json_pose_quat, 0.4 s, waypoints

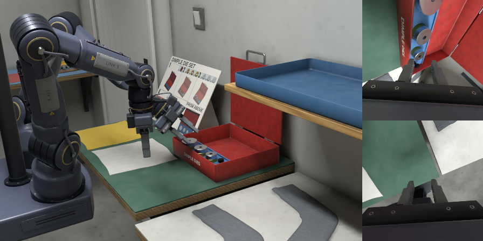R 302 -270 1009, 0 0 -100, -35 -94 0, 36. L 514 -153 970, 59 -41 -69, 79 10 61, 36. Base. Camera -162 -1421 1514, 43 84 -32, 88 -47 -6
{"right": {"position": [0.302, -0.270, 1.009], "rotation": [0.000, 0.984, -0.177, 0.002], "gripper": 0.036}, "left": {"position": [0.514, -0.153, 0.970], "rotation": [0.384, 0.665, 0.635, 0.078], "gripper": 0.036}, "base": [0.000, 0.000, 0.000]}

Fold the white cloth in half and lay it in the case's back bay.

{"right": {"position": [0.316, -0.229, 1.001], "rotation": [-0.003, 0.959, -0.283, -0.001]}, "left": {"position": [0.497, -0.103, 0.968], "rotation": [0.307, 0.815, 0.471, 0.144]}, "base": [0.001, 0.000, 0.001]}
